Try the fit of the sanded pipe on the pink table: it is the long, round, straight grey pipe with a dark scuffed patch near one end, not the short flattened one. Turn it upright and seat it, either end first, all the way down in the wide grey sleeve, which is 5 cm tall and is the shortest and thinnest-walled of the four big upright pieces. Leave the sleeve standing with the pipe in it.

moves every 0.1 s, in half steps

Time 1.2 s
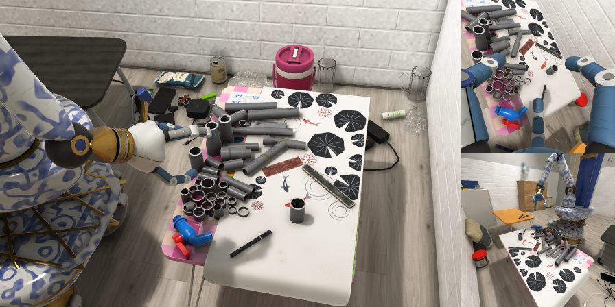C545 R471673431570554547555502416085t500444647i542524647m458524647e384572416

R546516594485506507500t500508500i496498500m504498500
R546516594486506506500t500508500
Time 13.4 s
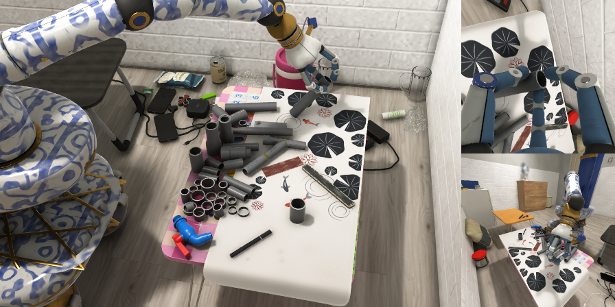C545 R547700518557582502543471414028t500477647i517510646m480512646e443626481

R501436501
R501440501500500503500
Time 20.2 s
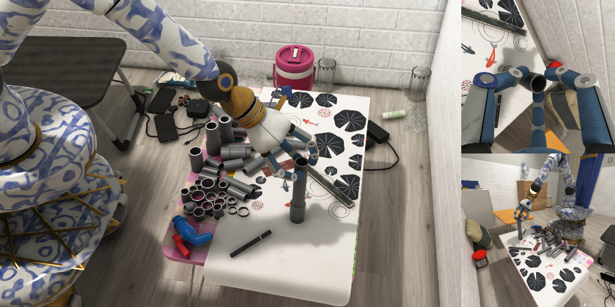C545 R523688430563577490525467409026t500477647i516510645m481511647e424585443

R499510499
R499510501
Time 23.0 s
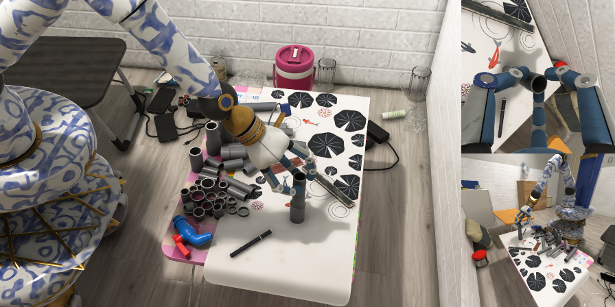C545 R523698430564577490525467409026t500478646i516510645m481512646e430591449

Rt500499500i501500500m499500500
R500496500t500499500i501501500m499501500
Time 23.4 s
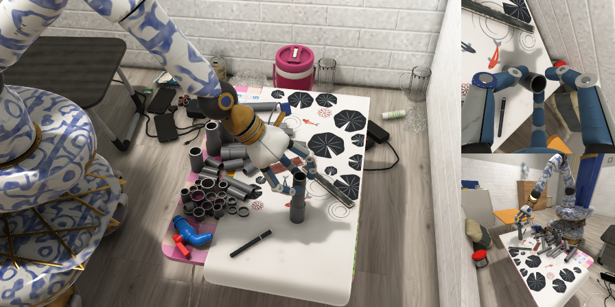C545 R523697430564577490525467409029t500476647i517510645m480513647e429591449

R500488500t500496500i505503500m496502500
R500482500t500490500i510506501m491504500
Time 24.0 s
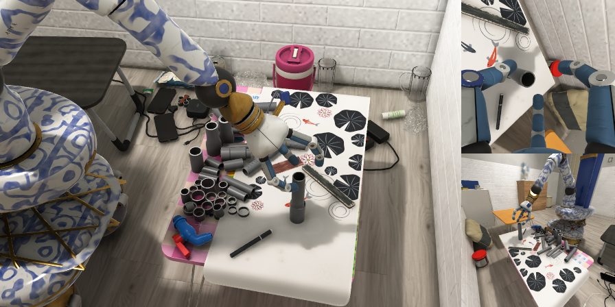C545 R522689430563577490525467409070t500456647i536521647m463521647e424586445

R469450506t500484500i515509500m485509500
R461454507
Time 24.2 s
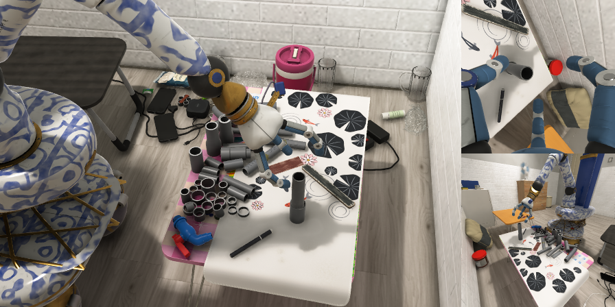C545 R518684430564577490525467409092t500445647i546527647m453527647e419581444

R458460507
R461466507m498501500
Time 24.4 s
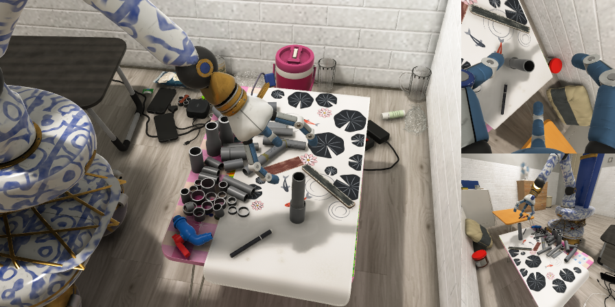C545 R514679431564576490525467409102t500441647i550530647m449530647e414577444

R466472506i501500500
R473478505
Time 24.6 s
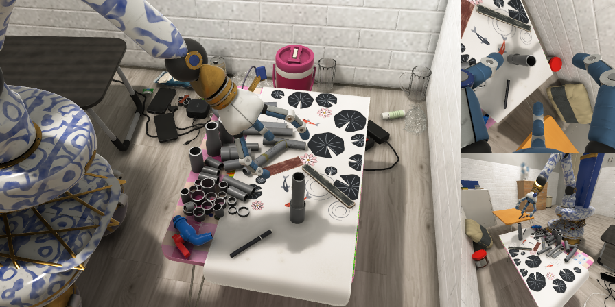C545 R510676432564576490525467409103t500440647i551530647m448530647e410574444

R484486502i501500500
R494496500
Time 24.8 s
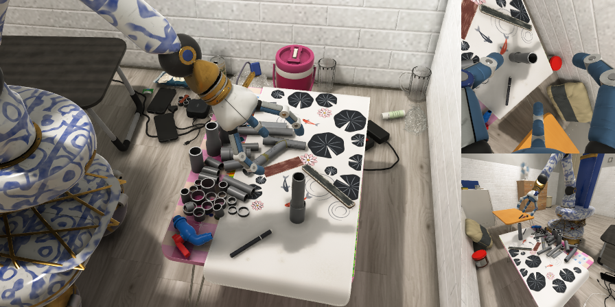C545 R508674432564577490525467409103t500440647i551530647m448530647e408573444

hold
hold
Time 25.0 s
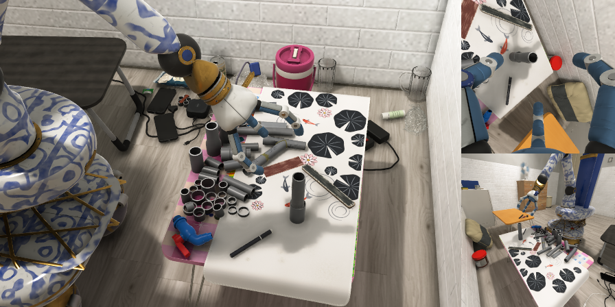C545 R508674432563577490525467409103t500440647i551530647m448530647e408573444

hold
hold
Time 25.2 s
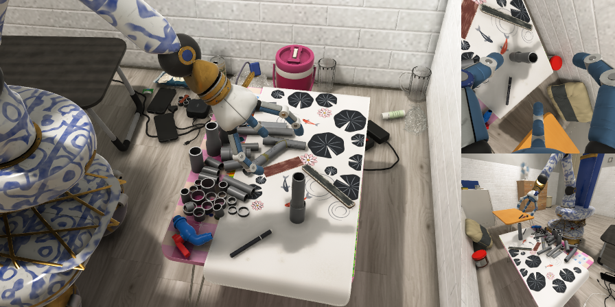C545 R508674432563577490525467409103t500440647i552530647m448530647e408573444

hold
hold
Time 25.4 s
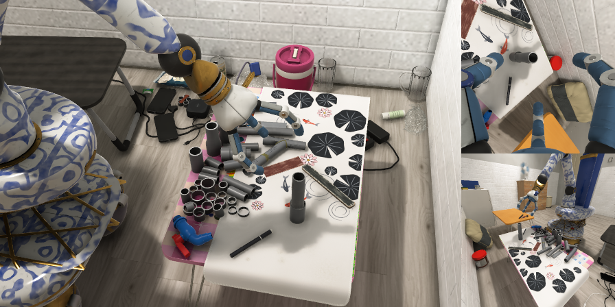C545 R508674432563577490525467409103t500440647i552530647m448530647e408573444

hold
hold
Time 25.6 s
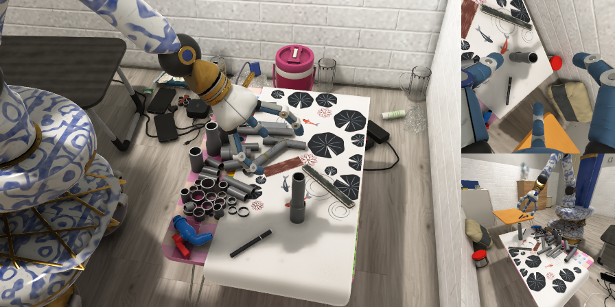C545 R508674432563577490525467409103t500440647i552530647m448530647e408573444

done
